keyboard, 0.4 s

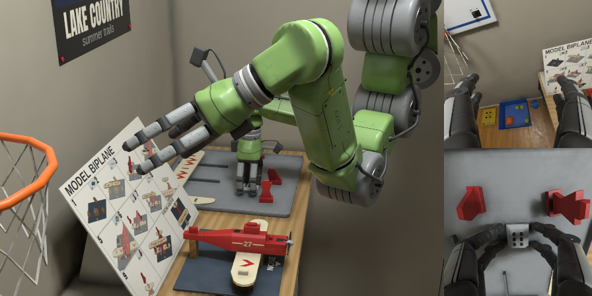R 67 696 1436, 0 100 0, -24 0 -97, 46, tips 18 -31 147, 18 32 147, -18 31 146, -18 -32 146. L -93 306 761, -80 58 13, 32 24 92, 126, tips 18 74 147, 18 -74 147, -18 -74 147, -18 74 147. Base. Camera 715, -1 37 93, 100 2 0

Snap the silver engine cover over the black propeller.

R> x30 thumb 0 26 -11 index 0 -38 -18 middle 0 -38 -18 ring 0 38 -18
